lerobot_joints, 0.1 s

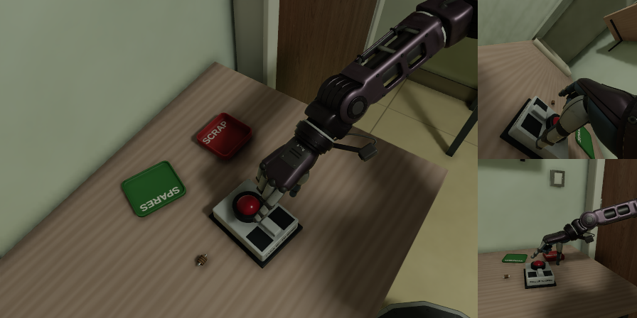R joints 95 60 -112 112 106 -17 -27, 491 -104 87, 20 27 -94, 44 84 33, 58, tips 13 -9 104, 13 86 105, 5 37 63, -8 34 56, -18 33 50. Torso joints 589. Base. Camera 430 203 664, 21 -54 -82, -95 -31 -4
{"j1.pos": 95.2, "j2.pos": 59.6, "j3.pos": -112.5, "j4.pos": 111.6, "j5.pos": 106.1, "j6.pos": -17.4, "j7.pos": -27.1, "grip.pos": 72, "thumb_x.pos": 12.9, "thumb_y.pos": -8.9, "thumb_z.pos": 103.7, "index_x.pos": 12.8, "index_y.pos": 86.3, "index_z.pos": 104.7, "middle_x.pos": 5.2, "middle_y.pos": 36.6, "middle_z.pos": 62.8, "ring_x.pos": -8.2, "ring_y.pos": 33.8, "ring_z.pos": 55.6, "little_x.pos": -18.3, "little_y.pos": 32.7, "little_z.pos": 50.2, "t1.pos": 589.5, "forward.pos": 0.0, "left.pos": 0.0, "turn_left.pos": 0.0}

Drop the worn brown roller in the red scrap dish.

{"j1.pos": 99.0, "j2.pos": 57.9, "j3.pos": -117.4, "j4.pos": 112.1, "j5.pos": 98.7, "j6.pos": -14.4, "j7.pos": -15.7, "grip.pos": 49, "thumb_x.pos": 13.0, "thumb_y.pos": 6.1, "thumb_z.pos": 104.7, "index_x.pos": 12.8, "index_y.pos": 74.3, "index_z.pos": 105.7, "middle_x.pos": 5.1, "middle_y.pos": 36.6, "middle_z.pos": 63.1, "ring_x.pos": -8.2, "ring_y.pos": 33.8, "ring_z.pos": 55.7, "little_x.pos": -18.1, "little_y.pos": 32.7, "little_z.pos": 49.6, "t1.pos": 589.5, "forward.pos": -0.1, "left.pos": -0.1, "turn_left.pos": 0.0}
